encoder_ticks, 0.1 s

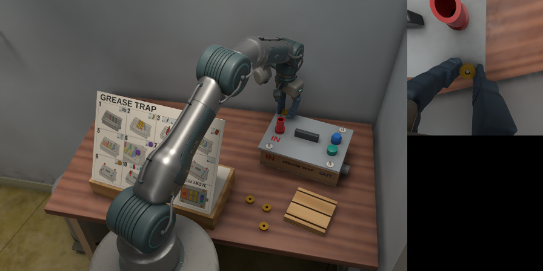R joints 48 53 67 0 60 8, 495 -521 137, 0 0 -100, 84 55 1, 27. Torso joints 248. Base. Camera -573 -78 1197, 69 -10 -72, -20 -98 -6
2599,2650,2805,2053,2735,2139,27,248,0,0,2048

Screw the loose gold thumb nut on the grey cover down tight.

2598,2646,2813,2052,2726,2155,37,248,0,0,2048
